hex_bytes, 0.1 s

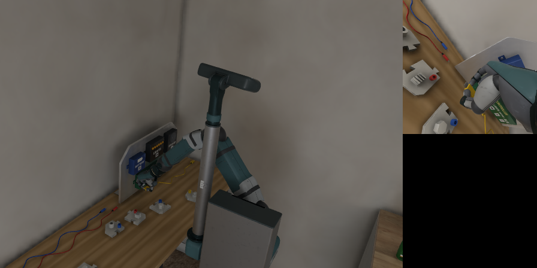R -164 1082 1592, 9 98 19, -89 0 45, 5, tips 20 33 107, 18 61 108, 7 45 63. Base. Camera 2020, 5 42 91, 99 -11 0

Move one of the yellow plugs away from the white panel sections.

829726743800800800FFF800800800800800800800800800800800800
